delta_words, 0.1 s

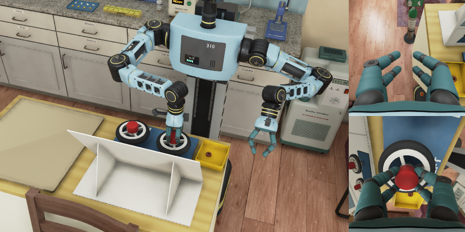R 41 1012 1075, 1 100 0, 15 0 99, 28, tips 20 -21 130, 19 23 130, -19 19 130, -19 -20 130. L 358 971 961, -21 76 -61, -95 0 32, 24, tips 19 20 130, 19 -21 131, -19 -20 131, -19 20 131. Base. Camera 1112, 3 64 76, 100 -4 0

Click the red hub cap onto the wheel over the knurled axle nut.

R up 2 tipaway 0 close 15t499524490i500463481m500465480r500535481 L right 0 open 1i500499500m500500500r500501500 B500500500
